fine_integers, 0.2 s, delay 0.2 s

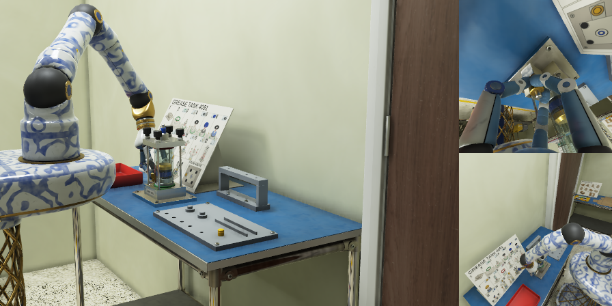R 439 224 50, 0 -37 -93, 26 -90 36, 17, tips 0 -15 144, 11 -7 140, -3 21 145. Base. Camera -327 -1491 472, 51 84 -19, 85 -52 0
43948,22439,5044,27395,3656,-721,1733,0,-1523,14441,1074,-735,14049,-342,2148,14472,0,0,0

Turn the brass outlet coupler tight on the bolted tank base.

43784,22209,5403,27194,4258,-780,4047,0,-2649,14771,2469,1768,14736,-2585,1305,14598,2,10,0
